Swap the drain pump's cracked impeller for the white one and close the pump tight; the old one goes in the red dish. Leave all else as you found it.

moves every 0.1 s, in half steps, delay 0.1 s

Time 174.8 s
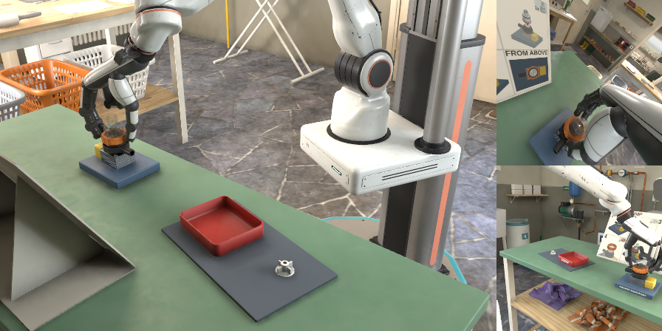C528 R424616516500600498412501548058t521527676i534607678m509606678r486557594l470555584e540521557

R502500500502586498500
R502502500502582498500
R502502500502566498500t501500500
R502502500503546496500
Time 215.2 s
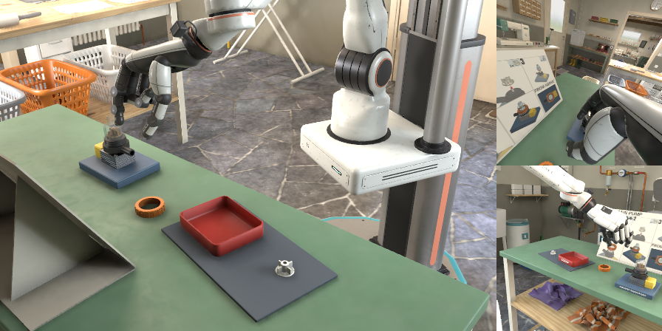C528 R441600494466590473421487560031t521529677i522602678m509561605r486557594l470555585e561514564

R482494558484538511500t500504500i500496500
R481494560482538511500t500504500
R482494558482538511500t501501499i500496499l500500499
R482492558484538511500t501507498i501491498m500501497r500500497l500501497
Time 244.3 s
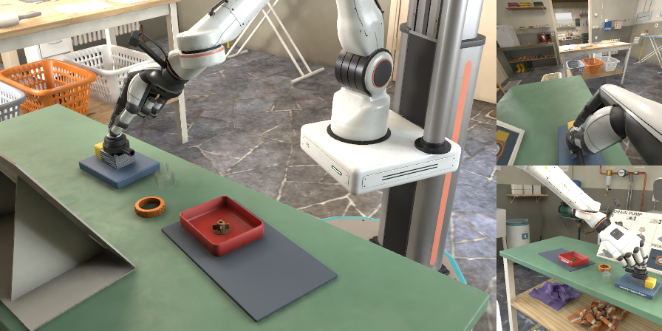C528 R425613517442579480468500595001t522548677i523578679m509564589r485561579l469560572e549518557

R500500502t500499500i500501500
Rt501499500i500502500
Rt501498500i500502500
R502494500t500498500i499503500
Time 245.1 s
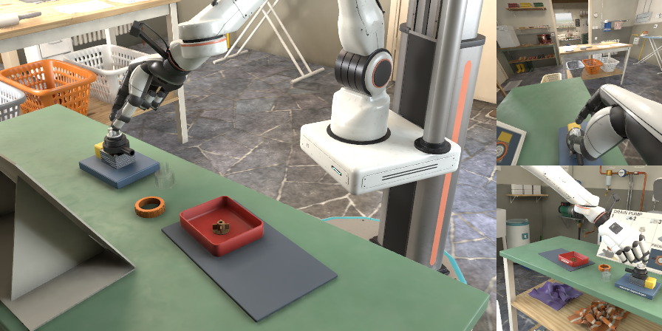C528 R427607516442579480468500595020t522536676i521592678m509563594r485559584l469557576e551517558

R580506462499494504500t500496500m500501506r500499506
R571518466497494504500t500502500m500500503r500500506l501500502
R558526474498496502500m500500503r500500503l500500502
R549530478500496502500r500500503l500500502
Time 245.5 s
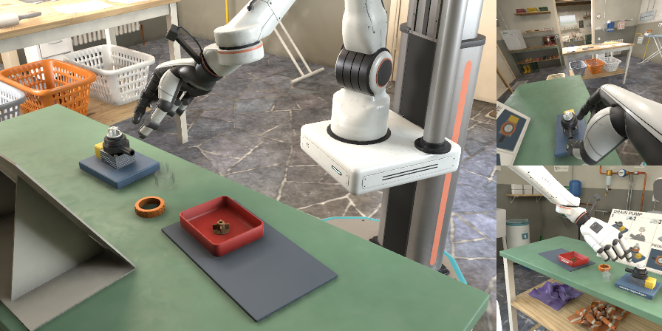C528 R444610508440577476463500593030t521530676i522602678m509562603r486557592l469556582e560515561

R542530481500496500500m500500503l500500502
R540530481498496500500l501500502
R538530482498496500500
R537530484500496500500l501499501
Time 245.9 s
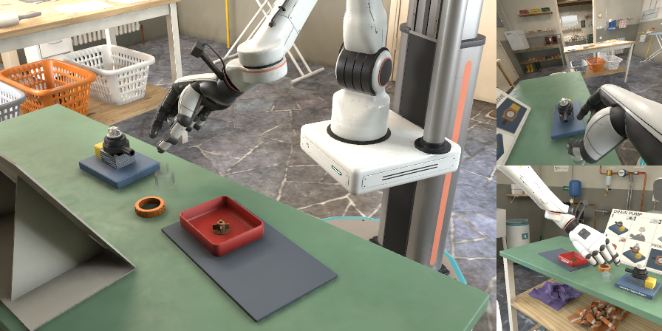C528 R452615504440576475461500592030t521531676i522602678m509562605r486557594l469556584e560515560

R533524486500496502500
R528520489
R515510495498498500500
hold
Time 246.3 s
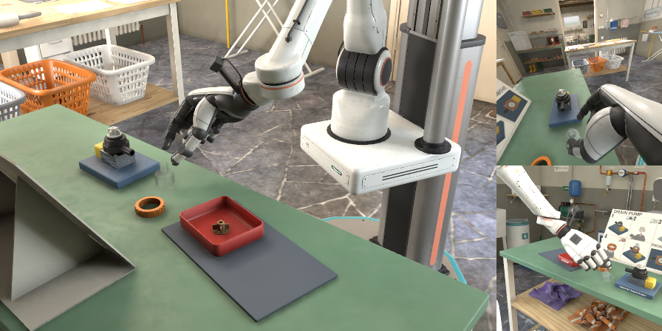C528 R459621500439575473459500591030t521531676i522602678m509562605r486557594l470555584e561515558

hold
hold
hold
R490516498t500504500i500495500
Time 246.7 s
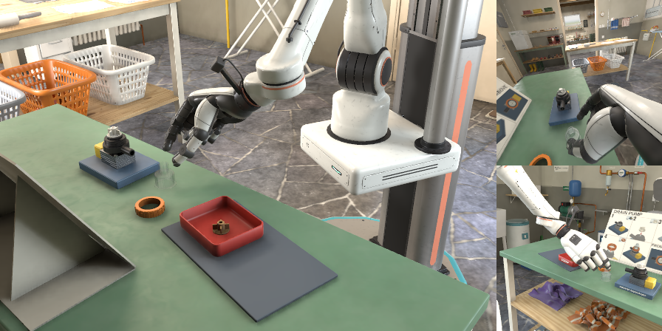C528 R459621500440575473459500591030t521531676i522602678m509562605r486557594l470555584e561515559

R480530496
R476534498t500504500
R480528498t500504500i500495500
R490516500
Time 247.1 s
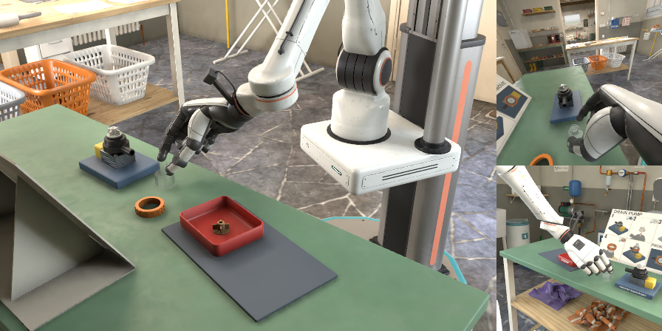C528 R454628499440575473459500591022t522536676i522597678m509562605r486557594l470555584e556517553

Rt500503500i500495500
R502498502t500504500i500495500
Ri500495500
Rt500504500i500495500
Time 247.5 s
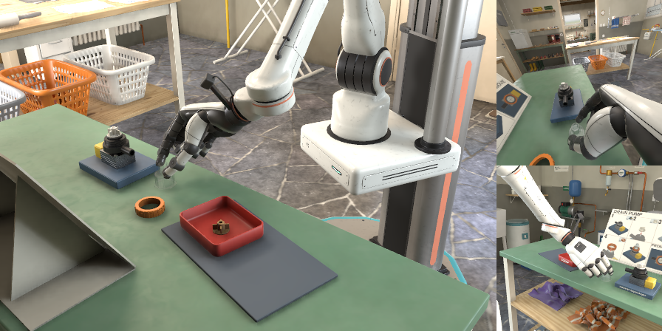C528 R454628499440575473459500591016t522539677i522592678m509562605r486557594l470555584e556517553

Rt500504500i500495500
Rt499504500i500495500
Rt499504500i500494500
Rt499504500i500494500
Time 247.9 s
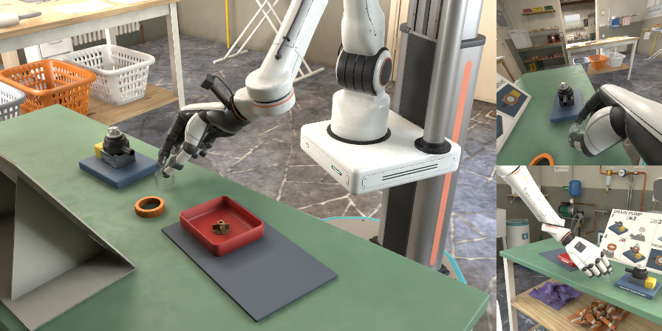C528 R454628499440575473459500591008t521544677i522585679m509562606r486557594l470555584e556517553

Rt500501500i500498500
Rt501507498i501492497m500500498r500500498l500501499
Rt502515495i503486494m500499495r500500496l501500496
Rt502519494i503482493r500500496l501501496
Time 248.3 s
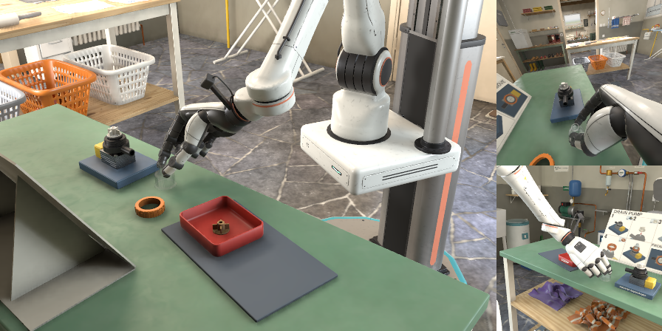C528 R454628499440575473459500591007t522545677i522584678m509562605r486557593l470556584e556517553

Rm500500495r500500496l501501496
Ri503482494m500500495r500500496l501501496
Rt501518494r500500496
R500494502i503483494m500500496r500501496l500501497
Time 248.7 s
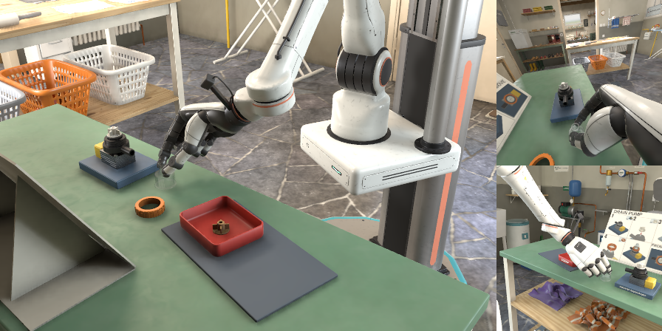C528 R454628499440575473459500591005t522546676i523583678m509562597r486557587l470557578e556517552

R500472502m500500496r500501496l500501497
R495444505500502500500
R488420510500504500500t502518495m500500496r499501496l500501497
R477408516500504500500
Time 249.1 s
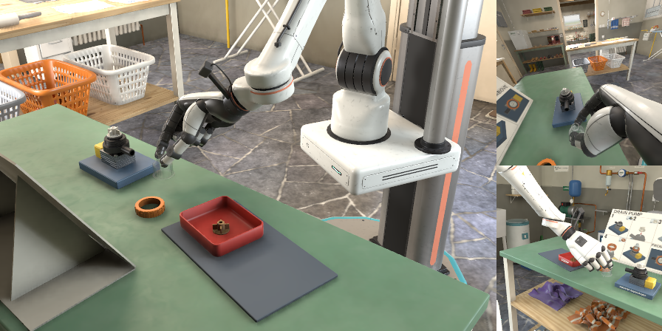C528 R453618500439575474460500592005t521546676i523583678m509562593r486558582l470558574e559515557

R463410526500506500500m500501497r499502498l500501498
R449418534500508500500
R438440540500506500500m500502498r500502499
R431454545500506502500
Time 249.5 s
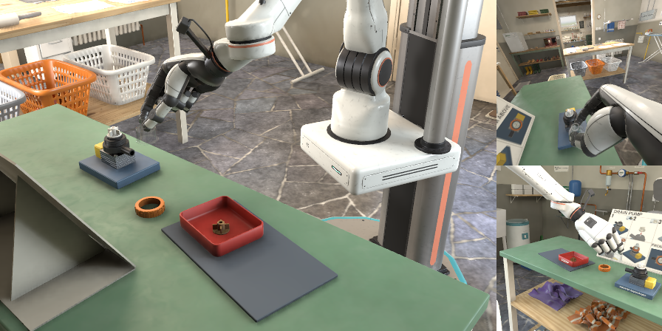C528 R442601506439576476464500593006t521546676i523583678m510563590r486559580l469559573e561514563

R433474543r500502499
R442488538500504502500
R449500536
R458510529500504502500
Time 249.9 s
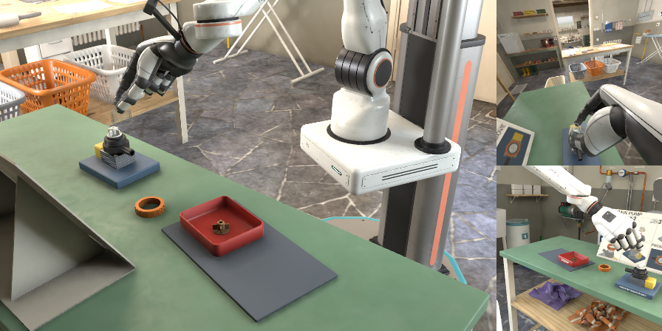C528 R429597515439576478466501594006t521546676i523583678m510564589r486561580l469559572e557515562

R477516516
R493520507
R502514502
hold
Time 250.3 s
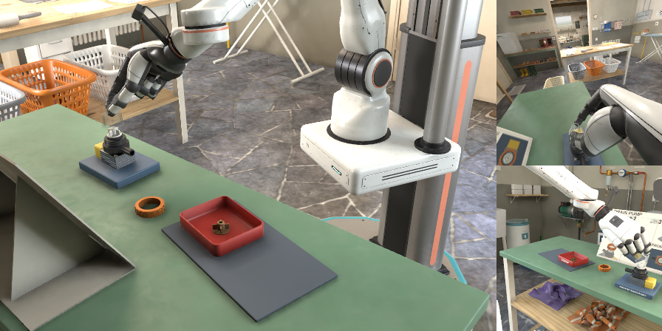C528 R425601517438576478468501595006t521546676i523583678m510564589r486561580l469559572e554516561

R500500500
hold
hold
hold
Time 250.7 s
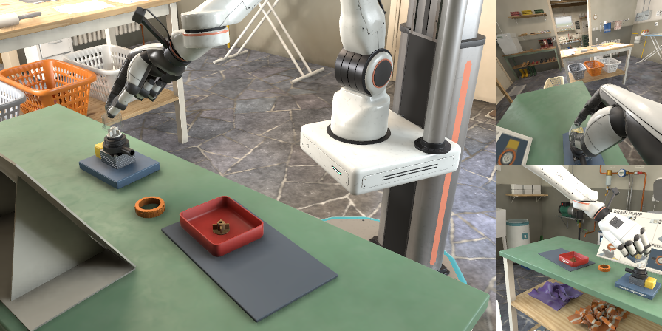C528 R425601517438575478468500595006t521546676i523583678m510564589r486561580l469559572e554516560

R502498502
R502500502
R502502502
R502504502
R502506502
R502508502
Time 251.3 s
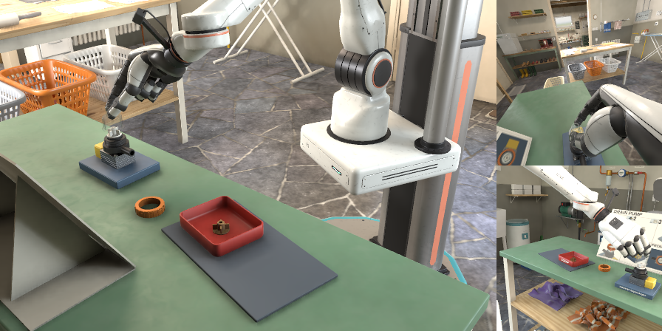C528 R425603517438575478468500595006t521546676i523583678m510564589r486561580l469559572e553516560

R502510502
R502510502
R502508500
R502508500
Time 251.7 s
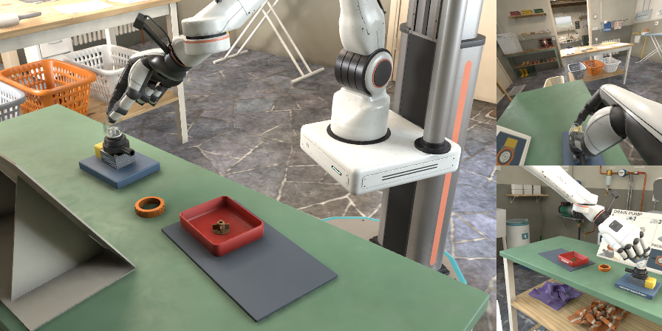C528 R425605517438575478468501595006t521546676i523583678m510564589r486561580l469559572e553516560

R502508502
R500508502
R500506502t503518494
R502506502
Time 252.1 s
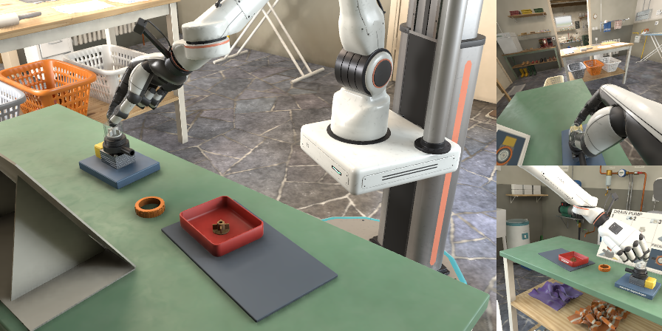C528 R425607517438575478468500595006t522546676i523583678m510564589r486561580l469559572e552517559

R502506502
hold
hold
Rt501510498i501492498
R500498500t500501500i500500501
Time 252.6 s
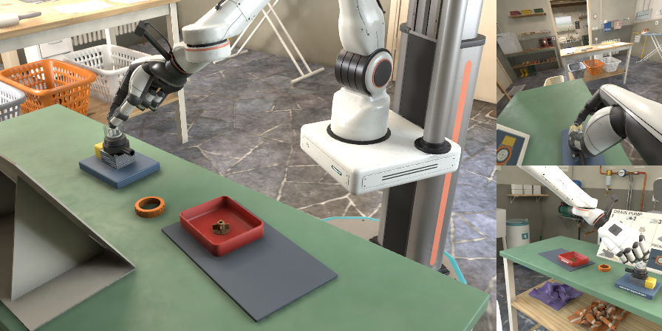C528 R425608517438575479468500595006t522546676i523582678m510564589r486561580l469559572e552517559

Rt500499500i500501500
R502498502500500500500t500498500i500501500
R502498502t500498500i500502499
R502494502t500498499i499503499
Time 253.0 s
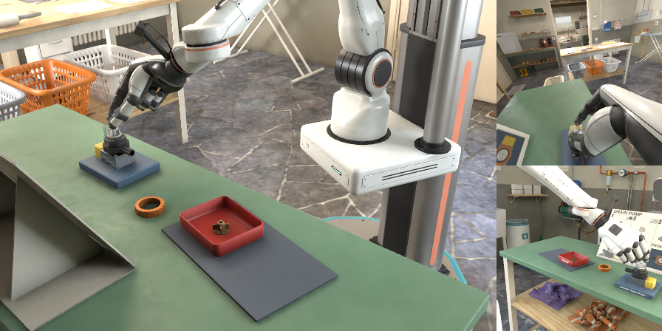C528 R425608517438575479468500595010t522543676i523585678m510564589r486561580l469559572e552517559

R504476503t500493500i499510500m500498506r500499502l501498504
R508456503t500494500m500499505r500497509l500498505
R509452504t500497501m499498511r500499507l501497505
R508460503i499502500m499500506r500499504l501499506
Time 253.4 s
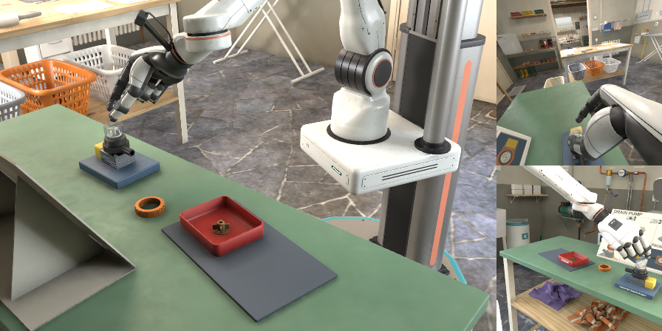C528 R426600517438575479468500595020t522537676i522594678m509562596r486558587l469557577e555515561

R504476503m499501506r500500503l500500505
Rm500500503l500500504
Rm500500503r500500503
Rm500500503r500500503l501500502
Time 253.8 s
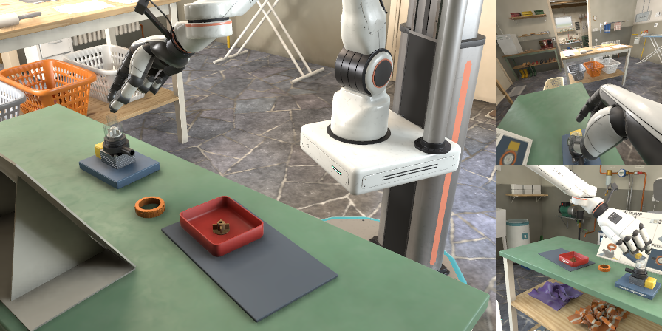C528 R427598518438575479468500595020t522538677i522595678m509562602r486558590l469556582e556515562

Rm500500503r500500503l501500502
Rm500500503r500499502
Rr500499502
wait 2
Rt499494501i500508502m499500506
Rt499479503i502521503m498507531
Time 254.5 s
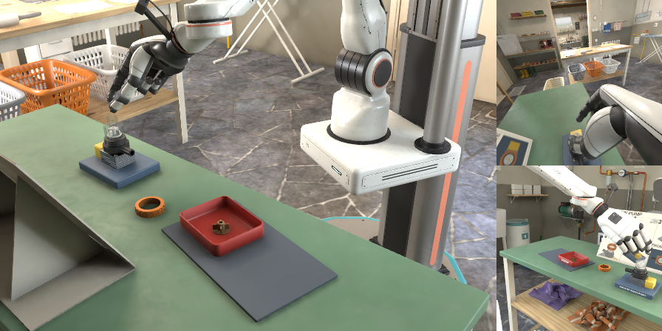C528 R427598518438575479468500595020t522538677i522596678m509562605r486557594l470556584e556515562

Rt499461501i506538501m498537560
Rt500456497i506541497m499572562
Rt501467495i509529496m502576538
Ri507514497m502551511
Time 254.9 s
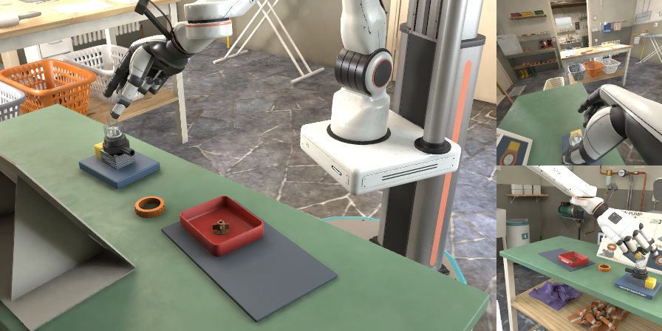C528 R427598517438575479468500595093t520501679i527634680m507596667r486557594l470556584e556515562

Ri505505499m502522501
hold
hold
hold
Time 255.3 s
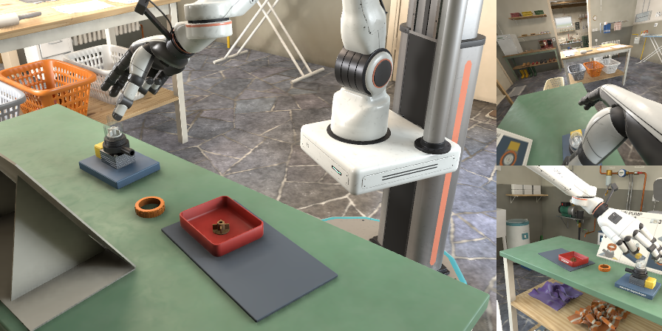C528 R427598518438575479468500595136t521484675i534649677m509649678r486557594l470556584e556515562

hold
Rm500500499
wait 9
R505498493504490501500t500509502i500498501m500496501
R511498482510476500500t500515502i500492501m500491500
R517496473514464499500t500517501i500488501m500488500
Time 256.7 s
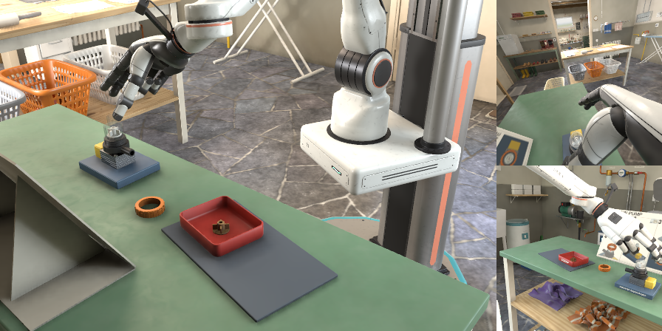C528 R427598516439576477463498593136t522489676i534647678m509647678r486557594l470556584e558515563

R520496465518454499500t500512500i500488500m500488500
R522496459520448500500t500511500i500490500m500488500
R522498457520448500500t500513500i500489500m500488500
R520498457520446500500t500508500i500489500m500488500
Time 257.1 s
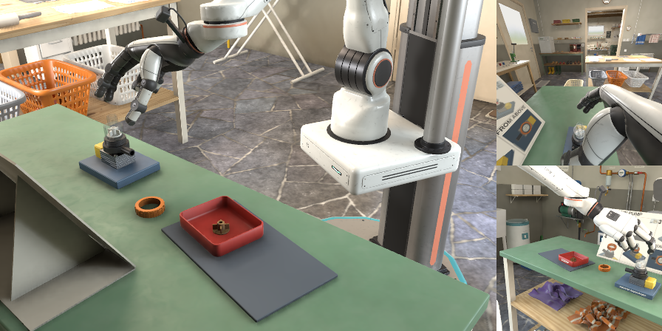C528 R432597507449580469433486573103t522507677i534631678m509631678r486557594l470556584e563513568

R520498457520446500500t500505500i500489500m500488500
R520502457520446500500t500503500i500491500m500495500
R519508461518448499500i500496500m500495500
R517516462518446499500t500503500i500497500
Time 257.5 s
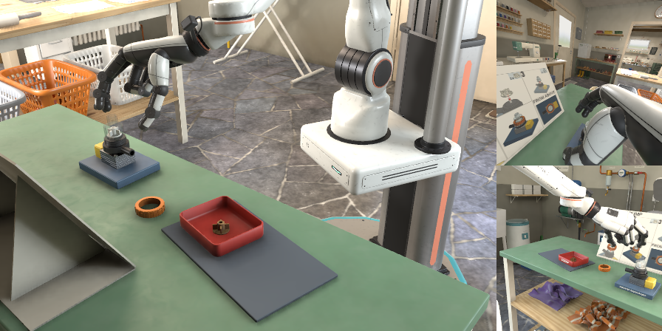C528 R436598498461585465413478543084t522514677i534619678m509619678r486557594l470556584e566513570

R514520466518448499500t500503500m500496500r500500499
R511522472516454499500t500501500m500499500r500499500
R510520477513464498500r500500501
R507516483510470500500r500500501
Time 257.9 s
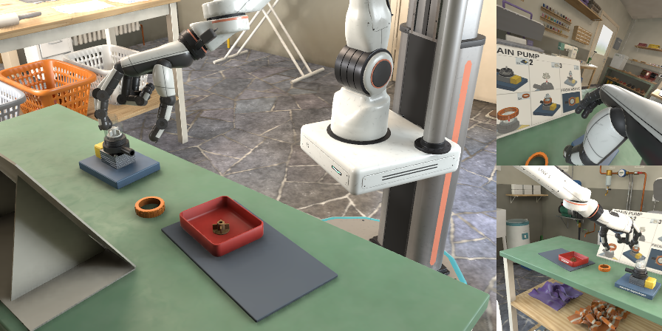C528 R441604490477591466403475500078t522517677i534616678m509616678r486557593l470556584e565513570

R504514487508474499500
R504512489506478499500
R504510489506482499500
R506510491506484499500
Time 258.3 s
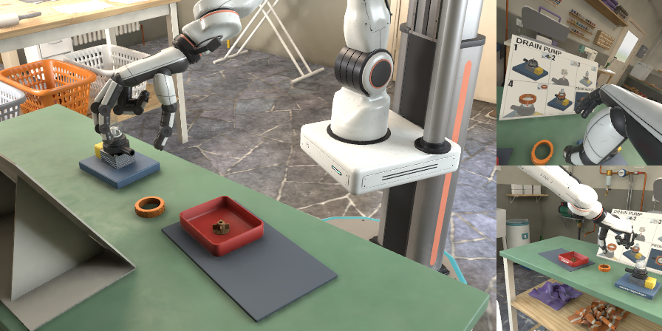C528 R442607486483594469405476481078t522517677i534616678m509616678r486557594l470556584e562513569

R506510491506484501500
R506508491504484501500
R506508489506484499500
R506510489506482499500
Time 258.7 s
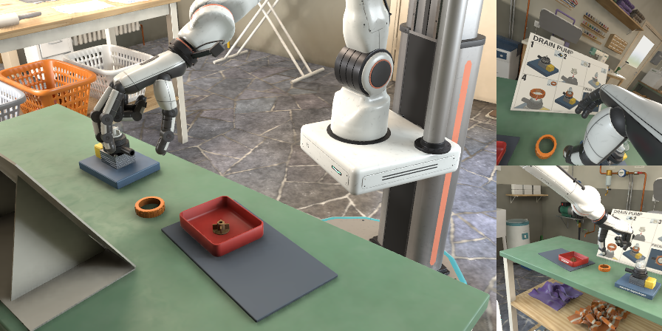C528 R443610484486595472408477468078t522517677i534616678m509616678r486557594l470556584e560514568

R507514485508478499500
R507514483508474499500
R510518479510468500500
R510522475512462500500
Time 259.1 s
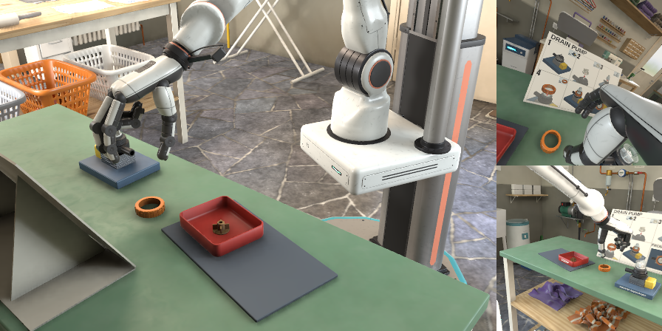C528 R444613482491597476413480454078t522517677i534616678m509616678r486557594l470556584e557514566

R511526472516458499500
R514528468516454499500
R513530472516456499500
R510530479514458499500
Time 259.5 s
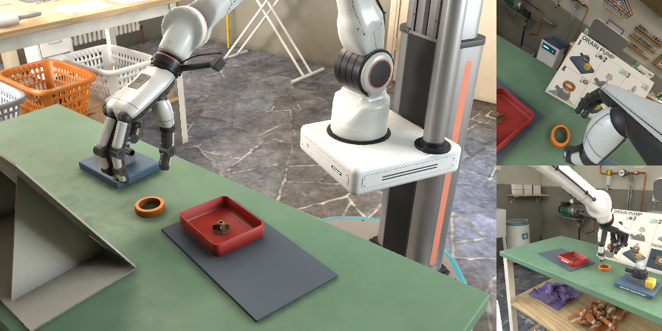C528 R448620475497599488435489424078t522517677i534616678m509616678r486557594l470556584e546518560

R506526489513464498500
R503524496510472500500
R502520500508478499500
R502518500506482499500
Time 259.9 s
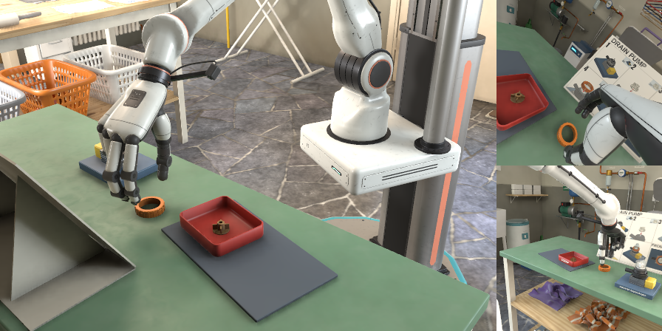C528 R449626473499600498456498410078t522516677i534616678m509616678r486557594l470556584e539521556

R500510502502488498500
hold
R502498502500500500500
hold
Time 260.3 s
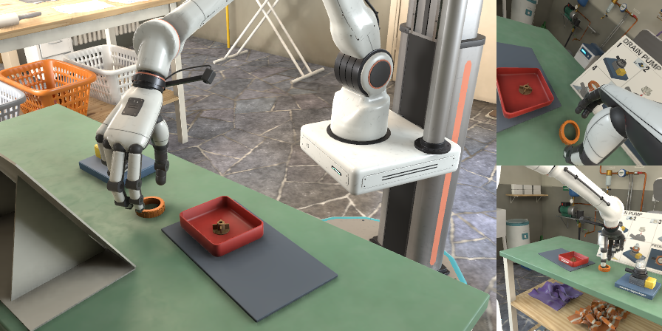C528 R448628473500600500463500407078t522517677i534616678m509616678r486557594l470556584e537522555

hold
hold
R500514502t500504500i500496500m500496500
R500528502t500510500i500490500m500490500
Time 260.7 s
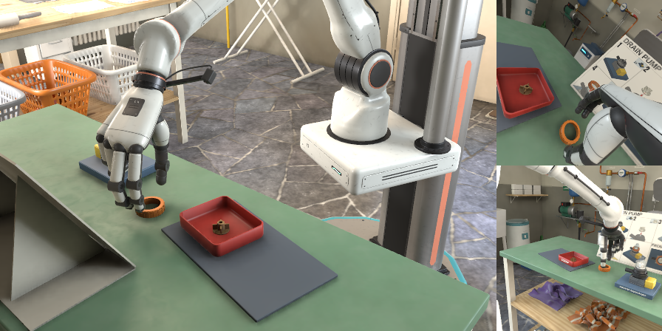C528 R449628473500600500463500407078t522517677i534616678m509616678r486557594l470556584e537523554

R502534502t500512500i500488500m500488500
R504526501t499511500i500488500m500488500
R504516503t499510500i500494500m500495500
Rt500503500i500494500m500499500
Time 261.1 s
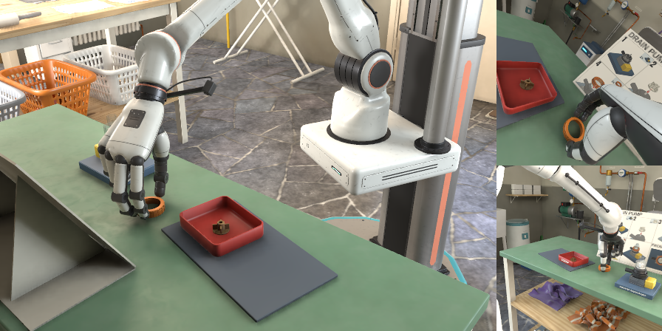C528 R449635473500600500463500407054t522528677i534604678m509604678r486557594l470556584e535524553

Rt501504499i500496499m500497499r500500499l500500499
Rt501511497i499492498m500493498r500500496l500500496
Rt502519496i499490497m500490497l501500496
Rr500500496l501501496
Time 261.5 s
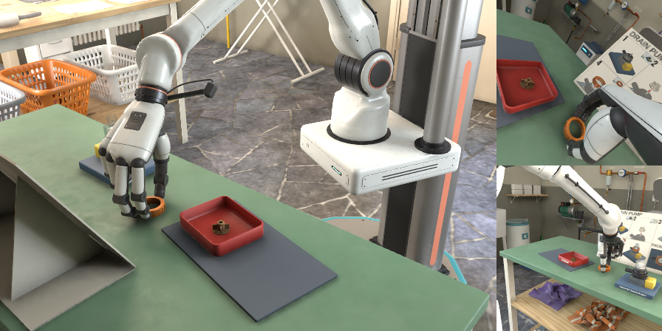C528 R449635473500600500463500407051t521529676i534601678m509602678r486557592l470556582e535524553

Rt502520496i499490498m499490497r500500496l501501496
Rr500500496
Rr500501496l500501497
Rm500490498r500501496l500501497
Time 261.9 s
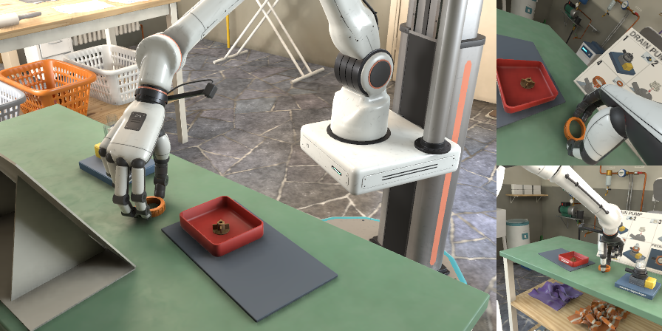C528 R449635473500600500463500407050t522530676i534601678m508601677r486557587l470557578e535524553

R500494502500498500500
R500474502500490500500i498489498r499501496l500501497
R497448508500480500500
R487426528500470500500
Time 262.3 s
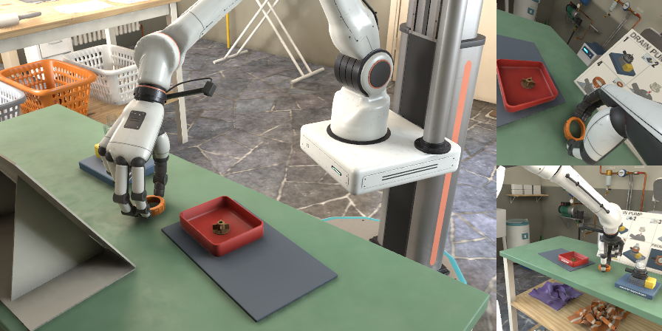C528 R449634473500600500466500406050t522530676i534601678m509601678r486558583l470558574e535524554

R475422548500464500500r500502498l500501499
R467422561498462498500
R464424563501460496500
R464424565500460498500r499502499
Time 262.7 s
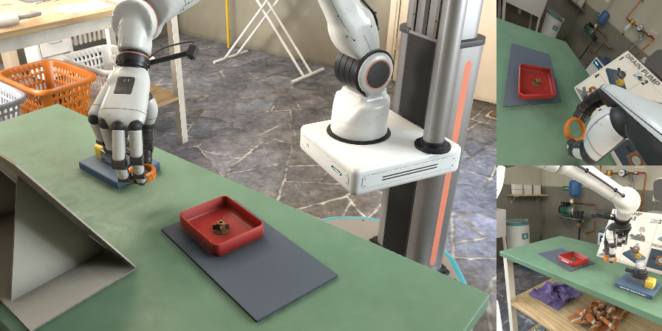C528 R443616483499600499494499400050t522530676i534600678m509601678r486560580l469560572e530525558

R464424567500462498500
R463436569503462496500
R461452570503462496500
R459470572503466496500
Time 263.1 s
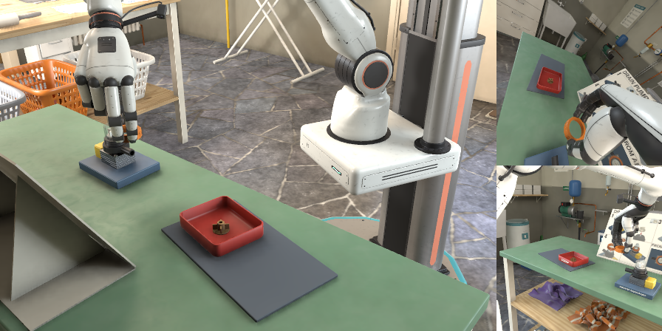C528 R435601497499600499524500403050t522530676i534600678m509601678r485561579l469560572e519532560

R461484572502468498500
R464498567502472498500
R467506561503474496500
R476524544503482496500
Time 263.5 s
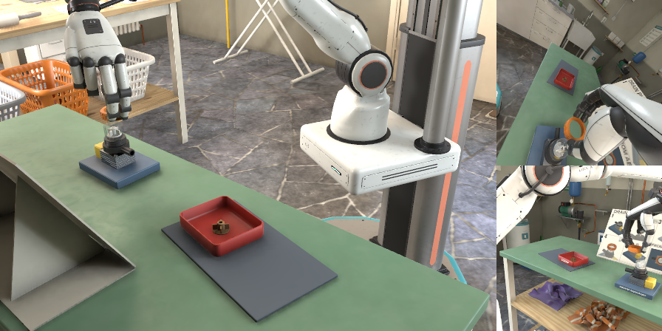C528 R427598510499600499544500410050t522530676i534600678m509601678r485561579l469560572e509540561

R490538523502490498500
R499538508
R502532502
R502520500
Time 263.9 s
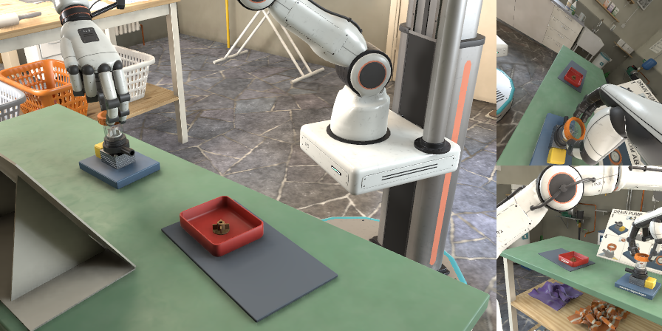C528 R424606516500600499552499414050t522530676i534600678m509601678r485561579l469560572e503547562

hold
hold
hold
hold
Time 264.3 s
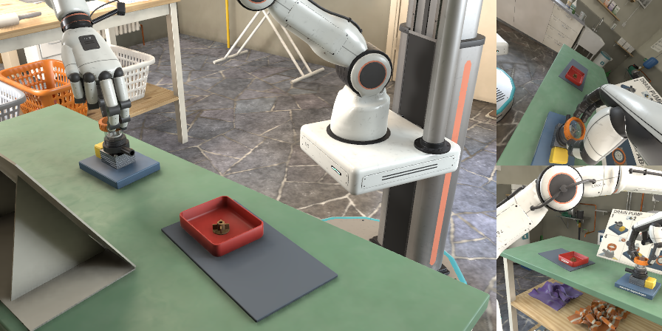C528 R424608516500600500552500414050t522530676i534600678m509601678r485561579l469560572e503547562

R502500502
R502502500
R502504500
R502506500
R502506500
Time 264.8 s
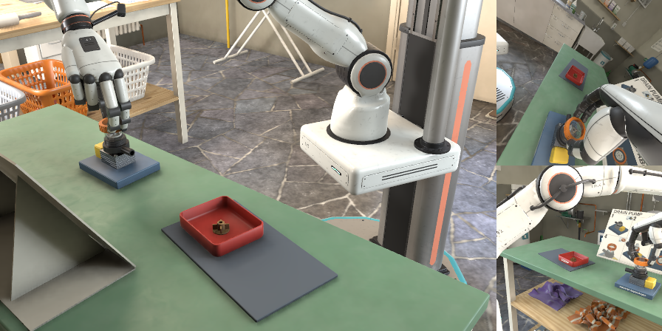C528 R424609516500600500552500414050t522530676i534600678m509601678r485561579l469560572e503547562

R502506500
R502506500
R502510502
R502510502
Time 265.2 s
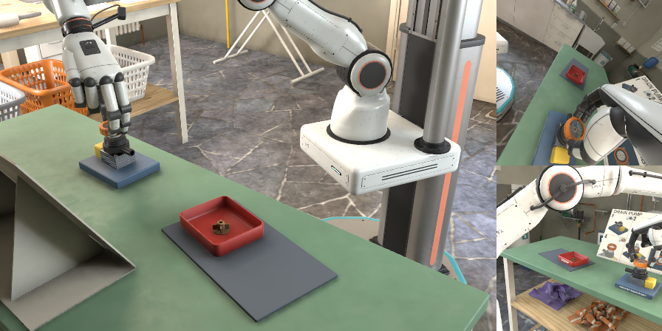C528 R424611516500600500552500414050t522529676i534600678m509601678r485561579l469560572e503547562

R502508502
R502506500
R502508500
R502508500
